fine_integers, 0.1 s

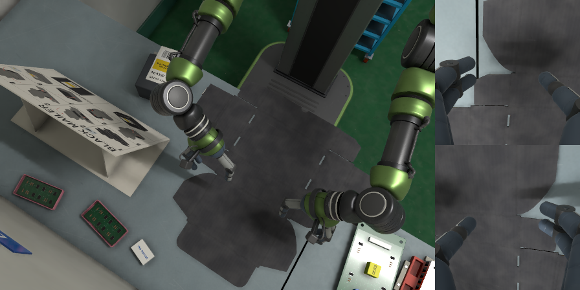R 643 -50 894, 21 25 -94, 3 -97 -25, 77, tips 0 -48 146, 12 46 147, -12 46 147. L 650 202 886, 26 -10 -96, -5 -100 9, 76, tips 0 47 145, 12 -46 147, -12 -46 147. Base. Camera 853 77 1812, -28 -15 -95, -51 86 1
64304,-5027,89387,-28670,-75,-3112,7668,0,-4757,14572,1151,4621,14678,-1152,4621,14678,64977,20231,88595,30224,-552,3976,7650,0,4739,14543,1151,-4620,14676,-1152,-4621,14675,0,0,0

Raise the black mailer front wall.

64328,-5054,87151,-28669,-71,-3109,7732,0,-4785,14571,1151,4614,14676,-1152,4614,14676,64996,20207,86406,30229,-550,3971,7676,0,4766,14542,1152,-4658,14675,-1151,-4658,14675,11,21,2
